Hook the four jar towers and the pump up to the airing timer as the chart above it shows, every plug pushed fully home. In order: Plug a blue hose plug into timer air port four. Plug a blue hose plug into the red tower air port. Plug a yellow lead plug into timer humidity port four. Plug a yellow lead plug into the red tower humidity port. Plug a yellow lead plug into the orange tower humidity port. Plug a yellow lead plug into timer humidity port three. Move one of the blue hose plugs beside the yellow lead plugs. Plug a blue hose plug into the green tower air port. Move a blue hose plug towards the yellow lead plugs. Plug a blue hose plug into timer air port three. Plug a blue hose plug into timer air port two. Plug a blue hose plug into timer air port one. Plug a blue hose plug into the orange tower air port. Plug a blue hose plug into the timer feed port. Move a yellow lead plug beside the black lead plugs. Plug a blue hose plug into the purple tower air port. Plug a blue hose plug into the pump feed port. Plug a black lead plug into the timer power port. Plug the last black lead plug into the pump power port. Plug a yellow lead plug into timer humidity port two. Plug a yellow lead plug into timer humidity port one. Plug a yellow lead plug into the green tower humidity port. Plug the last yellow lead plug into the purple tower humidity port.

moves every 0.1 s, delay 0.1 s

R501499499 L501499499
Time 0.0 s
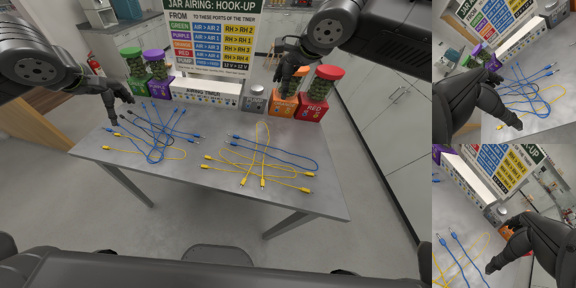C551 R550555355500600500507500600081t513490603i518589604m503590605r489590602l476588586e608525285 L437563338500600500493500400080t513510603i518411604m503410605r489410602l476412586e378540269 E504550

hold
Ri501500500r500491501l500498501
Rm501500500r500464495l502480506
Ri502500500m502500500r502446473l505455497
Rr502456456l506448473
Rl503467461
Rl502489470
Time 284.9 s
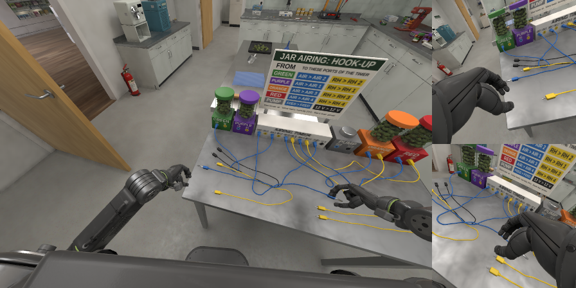C551 R607627297463593506517500599021t512522604i520556605m505556605r491534555l482532550e629540216 L474632319537593499497500400021t512478605i520444605m506444605r492467556l482467550e407615244 E504550

B513442462
B514438460
B515435458
B515433457
B515432456
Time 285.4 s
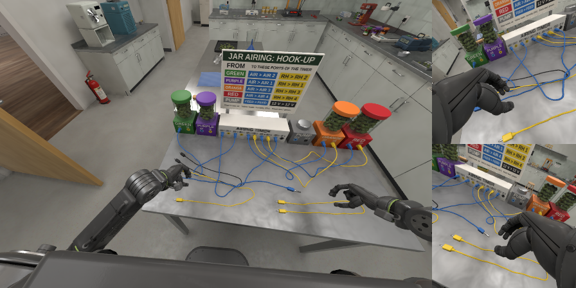C551 R607627297463593506517501599021t512522604i520556605m505556605r491534555l482532550e628540215 L474632319537593499497500400021t512478605i520444605m506444605r492467556l482467550e406615244 E504550

B515433456
B515434457
B515436458
B514439460
B513444463
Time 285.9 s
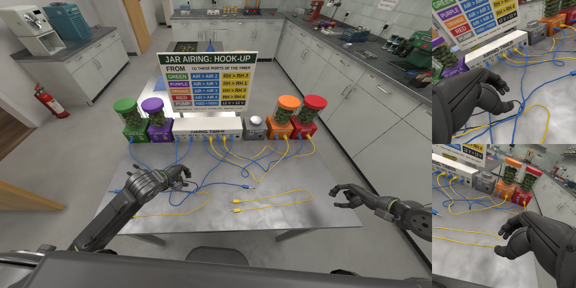C551 R607628297463593506517501599021t512522604i520556605m505556605r491534555l482532550e628539215 L474632318537593499497500400021t512478605i520444605m506444605r492467556l482467550e406615244 E504550

B512449467
B511455471
B509461475
B507469479
B506477484
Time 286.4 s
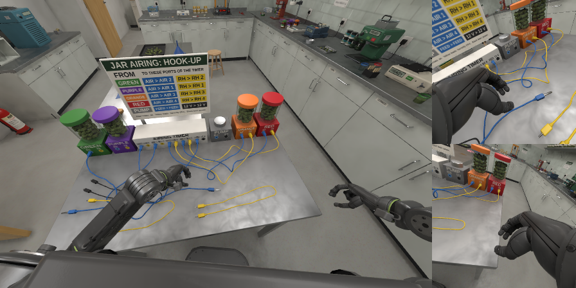C551 R606628297463593506517501599021t512522604i520556605m505556605r491534555l482532550e627539215 L473632318537593499497500400021t512478605i520444605m506444605r492467556l482467550e405615244 E504550

B504485490
B502492496
hold
hold
hold
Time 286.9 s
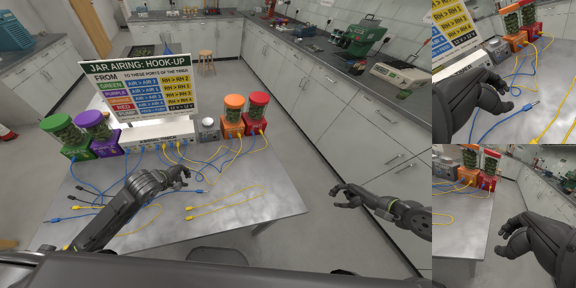C551 R606627297463593506517501599021t512522604i520556605m505556605r491534555l482532550e627539215 L473632319537593499497500400021t512478605i520444605m506444605r492467556l482467550e405615244 E504550

hold
hold
L504512500500499500500
L506525500
L509536500500498499500
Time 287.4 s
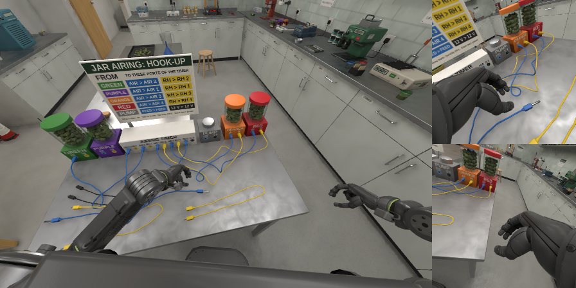C551 R607628297463593506517501599021t512522604i520556605m505556605r491534555l482532550e628540216 L474633319537593499497500400021t512478605i520444605m506444605r492467556l482467550e406615244 E504550

L510538500
L507528500
L504516499
hold
hold
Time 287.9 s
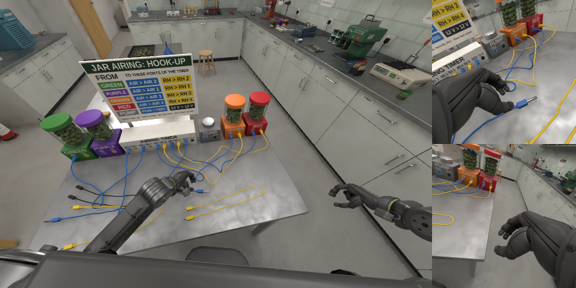C551 R607628297463593506517501599021t512522604i520556605m505556605r491534555l482532550e628540216 L478645319537593499499500400021t512478605i520444605m506444605r492467556l482467550e411618240 E504550

hold
hold
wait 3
L503511499
L508522499500501500500
L511531499500502500500
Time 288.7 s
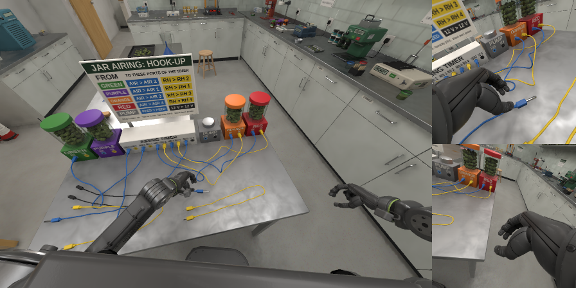C551 R607627297463593506517501599021t512522604i520556605m505556605r491534555l482532550e628540216 L478647319537593499499500400021t512478605i520444605m506444605r492467556l482467550e411618240 E504550

L512533499
L512531499
L510527499501501500500t500497500i500502500m500503500
L507518499t500495500i500504500m500505500
Lt500495500m500505500
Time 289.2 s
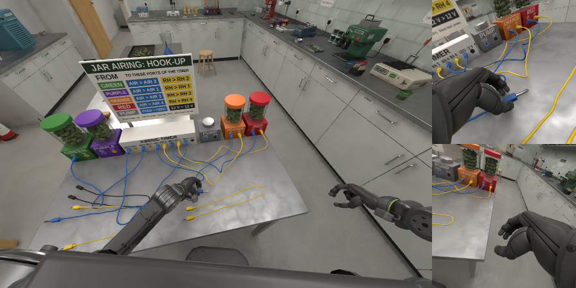C551 R607628297463593506517501599021t512522604i520556605m505556605r491534555l482532550e628540216 L483659319537593499497500400018t512476605i520445605m506445605r492467556l482467550e416621238 E504550

Lt500495500i500504500m500506500
Lt500495500i500504500m500505500
Lt500500499i500504500m499500500
Lt501493498i500502499m499503499
Lt502482493i499506497m499508496r500500498l500500498
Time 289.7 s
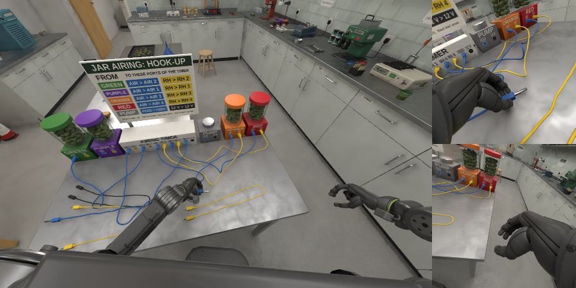C551 R607628297463593506517500599021t512522604i520556605m505556605r491534555l482532550e628540216 L484660319537593500496501400011t512474605i520450606m505449605r492467556l482467550e417621238 E504550

Lt503472488i498511495m499513494
Lt503471487i498513495m499514494r500500497l501500498
Lt503473487l501500498
Li498514495r500500498
Lr500500498l500500498
Li497514494m500514493r500500498l500500498
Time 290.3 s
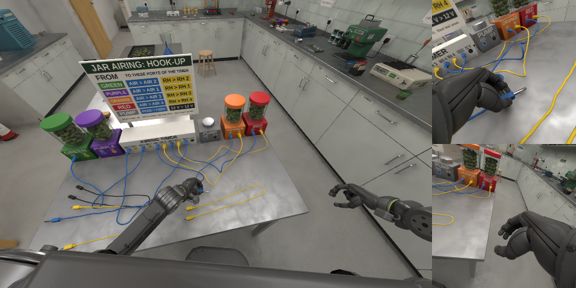C551 R607628298463593506517500599021t512522604i520556605m505556605r491534555l482532550e628540216 L484660319537593500496501400008t513470604i520449605m504450605r492467552l483467547e417621238 E504550

L498500499
L498490499r500500498l500499498
L496477501499498500500
L484462509500492500500t502477489i499512495m499512494r500499498
L470453519500484500500t502482493i499510497m499510496l500499499
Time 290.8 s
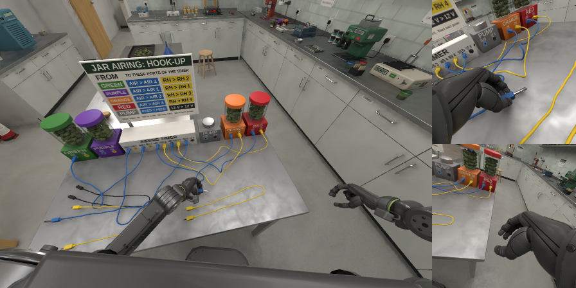C551 R607627297463593506517501599021t512522604i520556605m505556605r491534555l482532550e628540216 L484657319537593499497501400008t513470604i519450605m506450605r492467549l482466544e417621238 E504550

L456450529500476500500t502480492i499510496e498500513
L448451534500471500500t502477490i498511496m499512495r499499499l500499499
L449458533500472500500t503474488i498513494m499513493
L455465528500476500500t503473487m499514493
L462471523500479500500r500499499e481489527
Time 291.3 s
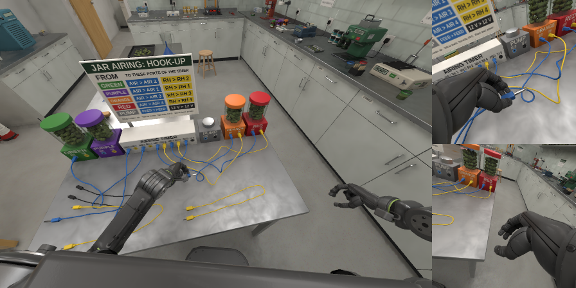C551 R607627297463593506517500599021t512522604i520556605m505556605r491534555l482532550e628540216 L469639330536593510525500403008t512471604i520450605m506450605r491465548l482465543e417621243 E504550

L462473521500480500500e437456546
L450473522500476500500t503474488m498513494r500499499e406417559
L433474522500471500500t503475489i498511496e403394555
L417477519500467500500t504473487i497512495m497514493r500499500e423396534
L411480514500465500500e447413514
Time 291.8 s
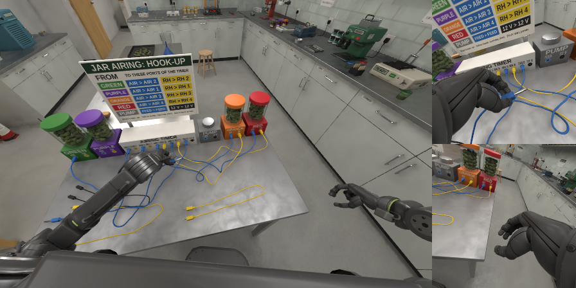C551 R607627297463593506517501599021t512522604i520556605m505556605r491534555l482532550e628540216 L452628340532593520553500415008t512471604i520450604m507450605r491464547l482465543e395603260 E504550

L410482511500465500500e464431500
L412486508500465500500i499513495e475446494
L412494505500465500500e483459491
L413502501500465501500e488469491
L414510497499466501500e491478490
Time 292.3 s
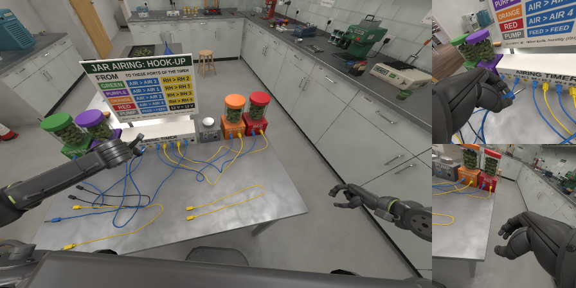C551 R607628297463593506517500599021t512522604i520556605m505556605r491534555l482532550e628540216 L417623345520592533586500449008t513471604i520449605m503451605r492464547l482465543e379575262 E504550

L415516494499466501500e494485492
L416522492500467501500
L417527492500469501500t502473487
L420533492500471501500
L426541495500475501500
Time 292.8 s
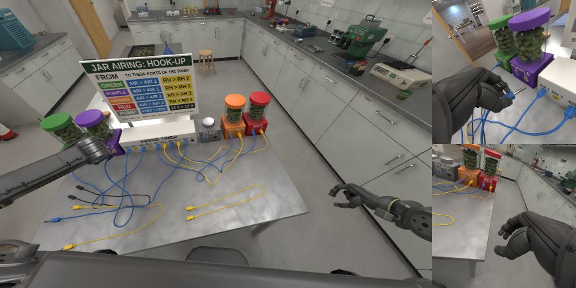C551 R607627297463593506517500599021t512522604i520556605m505556605r491534555l482532550e628540216 L384629344504593538600499492008t513471604i520450605m504451605r492464547l482465543e376568259 E504550

L439552501500481501500
L455557509500487501500
L473549518500492500500
L486535522
L495519517500499501500
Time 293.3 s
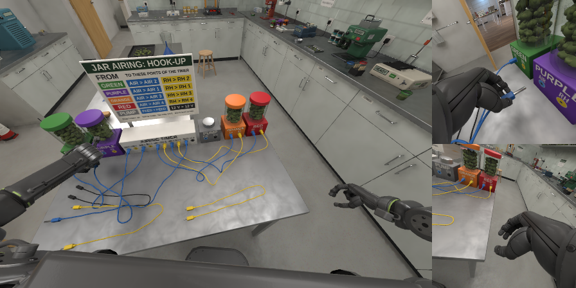C551 R607627297463593506517501599021t512522604i520556605m505556605r491534555l482532550e628539216 L360647346494593537598499517008t513471604i520450605m504451605r492464547l482465543e382581263 E504550

L500509509t501474488i497514494
L502504503
Lt500478491i498512496m501511495
Lt500482493i499510497m501509496
hold
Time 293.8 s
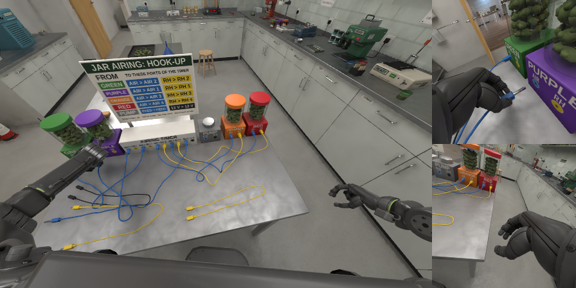C551 R607627297463593506517500599021t512522604i520556605m505556605r491534555l482532550e628539215 L358652351493593537598500518008t512471604i519450605m504451605r492464547l482465543e386587267 E504550

hold
hold
L501499499
L502499499
hold
hold
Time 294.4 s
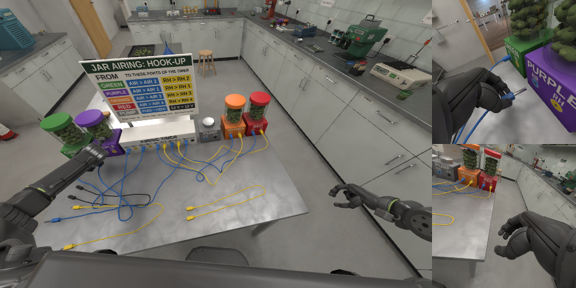C551 R607627297463593506517501599021t512522604i520556605m505556605r491534555l482532550e628539215 L359652351493593537598500518008t512472604i519450605m505450605r492464547l482465543e386587267 E504550

hold
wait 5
L498499502
L496498505500501500500
L495498509
L496499510
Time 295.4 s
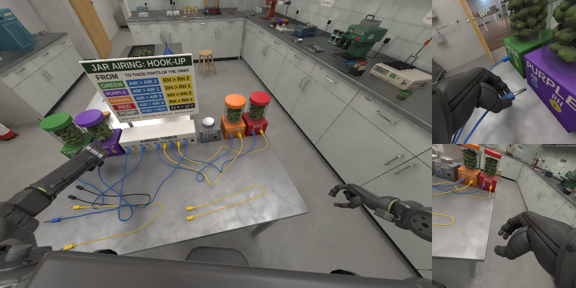C551 R607627297463593506517501599021t512522604i520556605m505556605r491534555l482532550e628539215 L358652352493593537598500518008t512472604i519450605m505450605r492464547l482465543e386587268 E504550

L498499508
L499499505
hold
hold
hold
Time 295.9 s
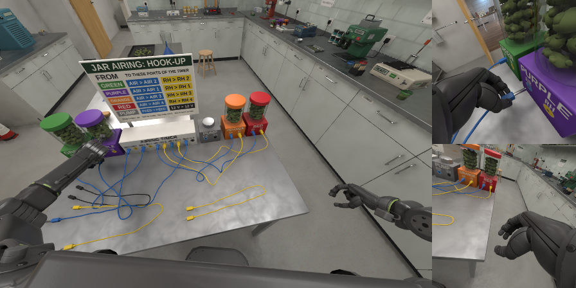C551 R607627297463593506517501599021t512522604i520556605m505556605r491534555l482532550e628539215 L358652355493593537598500517008t512472604i519450605m505450605r492464547l482465543e388588270 E504550

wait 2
L499500501
L498500502501500500500
L498500504
L498499505
L498499507
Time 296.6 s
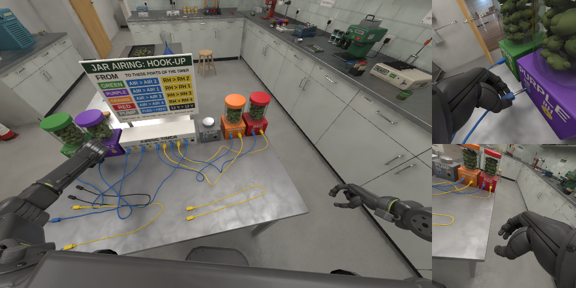C551 R607627297463593506517501599021t512522604i520556605m505556605r491534555l482532550e628539215 L357652356493592538598500517008t512472604i519450605m505450605r492464547l482465543e388589271 E504550

L498499509
L498499511
L498499511
L499499508
Lt502478491i499511495m500511494
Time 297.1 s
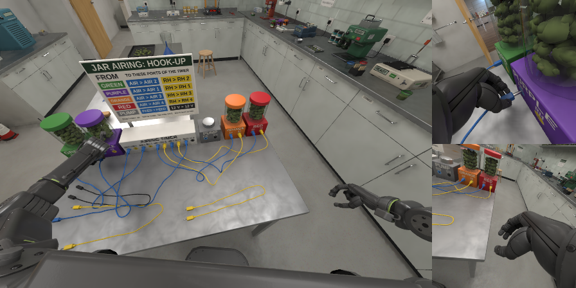C551 R607627297463593506517500599021t512522604i520556605m505556605r491534555l482532550e628539216 L356652360493592537598500518008t510472604i519450605m505450605r492464547l482465543e391590275 E504550

L500500504t504476490i499512495m500512494
Lt504473488i499513494m500513493
hold
hold
Lm498512494
